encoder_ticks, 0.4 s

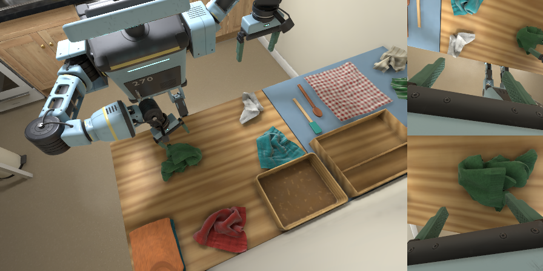R joints 120 23 -100 121 81 -68 87, 395 -2 953, 15 24 -96, 23 -95 -20, 110. L joints 22 133 28 106 138 -97 31, 357 349 1257, 0 0 -100, 0 -100 0, 110. Torso joints 435. Base. Camera 814 3 1704, -45 13 -88, 37 93 -5
3419,2312,907,3423,2969,1278,3042,110,2300,3558,2366,3255,3622,945,2401,110,435,0,0,2048

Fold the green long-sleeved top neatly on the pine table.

3403,2314,896,3444,3041,1171,3153,110,2297,3557,2364,3257,3621,947,2401,110,436,0,0,2048
